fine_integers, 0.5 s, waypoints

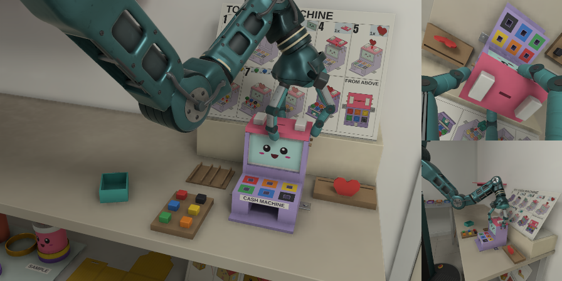R 561 89 152, 0 0 -100, -65 76 0, 82, tips 0 -44 152, 45 26 153, -46 26 152. Base. Camera 31 -450 456, 49 77 -42, 85 -52 3
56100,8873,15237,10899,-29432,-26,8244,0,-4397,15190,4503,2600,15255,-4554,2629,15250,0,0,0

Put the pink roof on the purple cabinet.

56115,8855,15168,10907,-29426,-1,10359,0,-5678,15195,5253,3065,15253,-5360,3098,15243,2,0,1
